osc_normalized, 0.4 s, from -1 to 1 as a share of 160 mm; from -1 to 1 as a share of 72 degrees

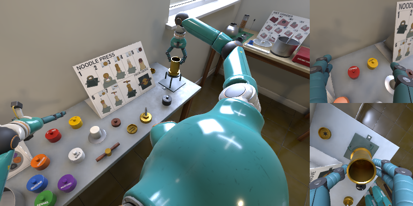R 488 -497 183, -1 -1 -100, -83 -56 1, 50, tips 0 -35 145, 12 32 146, -12 34 147. L 553 245 198, 71 -38 -60, -47 -88 0, 126, tips 0 75 145, 12 -74 147, -12 -74 147. Base. Camera -2 209 691, 46 -51 -73, -71 -71 5

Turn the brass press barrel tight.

[-0.001, -0.015, -0.006, -0.002, 0.001, 0.011, 0.43, 0.000, 0.000, 0.000, 0.000, 0.000, 0.000, 0.000, 0.000, 0.000, 0.000, 0.000, 0.000, 0.000, 0.000, 0.000, -1.00, 0.000, 0.000, 0.000, 0.000, 0.000, 0.000, 0.000, 0.000, 0.000, 0.000, 0.000, 0.000]
